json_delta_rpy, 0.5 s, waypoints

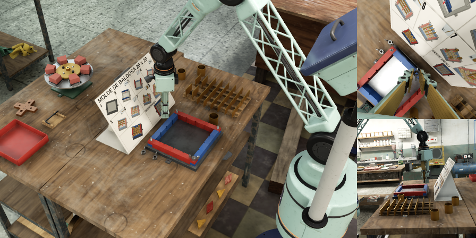R 764 -14 116, 1 2 -100, 60 -80 -1, 20. Base. Camera -54 1171 1403, 39 -62 -68, -85 -53 0

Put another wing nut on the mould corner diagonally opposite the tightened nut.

{"arm": {"position": {"x": -9.9, "y": -86.5, "z": -8.6}, "rotation": {"roll": -1.1, "pitch": 0.2, "yaw": 8.2}, "grip": 0.05}, "base": {"forward": 0.0, "left": -0.3, "turn_left": 0.0}}
